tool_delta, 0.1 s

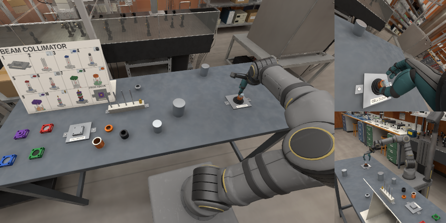R 357 445 497, -2 100 4, 51 -2 86, 34, tips 12 15 105, 20 62 106, 5 61 105. Base. Camera 542, 0 78 63, 100 0 0

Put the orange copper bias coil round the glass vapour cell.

R543447493501500485526t500487500i500513500m500515500
